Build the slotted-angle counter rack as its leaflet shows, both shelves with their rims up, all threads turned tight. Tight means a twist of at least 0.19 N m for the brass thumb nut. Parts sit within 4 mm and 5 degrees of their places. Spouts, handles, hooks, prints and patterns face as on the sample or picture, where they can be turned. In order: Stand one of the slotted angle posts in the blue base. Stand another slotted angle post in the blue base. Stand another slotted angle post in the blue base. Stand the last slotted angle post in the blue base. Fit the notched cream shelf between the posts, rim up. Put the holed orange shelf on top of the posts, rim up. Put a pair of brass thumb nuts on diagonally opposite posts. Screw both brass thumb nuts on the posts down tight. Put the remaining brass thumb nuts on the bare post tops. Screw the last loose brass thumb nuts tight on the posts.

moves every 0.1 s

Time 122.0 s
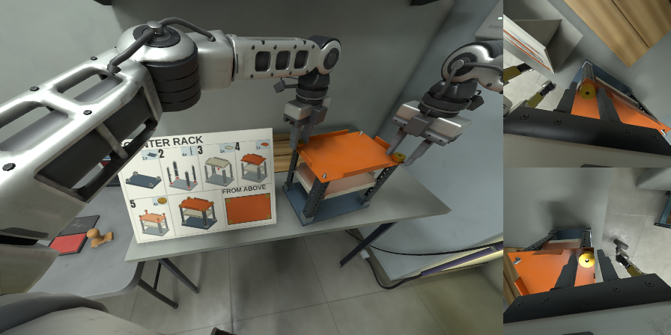C544 R591573333500600500552500415037e607518263 L529573349500600500575500567038e466516314

R500500500500443500500e500500500 L500500500500443500500e501494498
R500500500500445500500 L499500500500445500500
R500499500500454500500 L500500500500454500500
R500500500499466500500 L500500500500466500500
R500500500500482500500 L500500500500481500500
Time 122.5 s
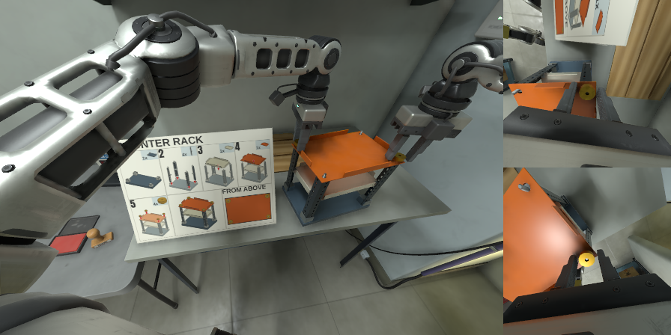C544 R591573333500600500599500488037e607519263 L529573349500600500493500600038e466515314

R500500500500494500500
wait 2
L500500500500500500500
hold
R500501500
hold
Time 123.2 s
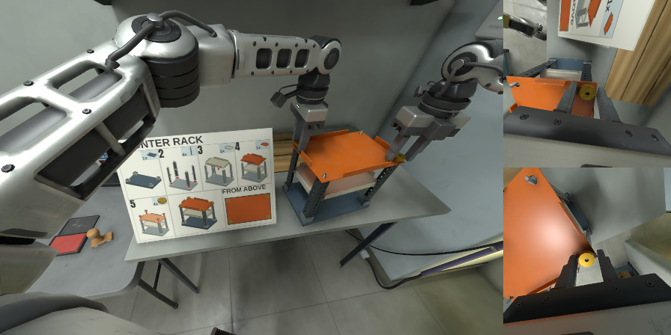C544 R591573333500600500600500494037e607519263 L529573349500600500488500599038e466515314

hold
hold
R500500500500512500486 L500500500500512500486
R500500500500526500500 L500500500500526500500
R500500500500539500500 L500500500500539500500e501500500
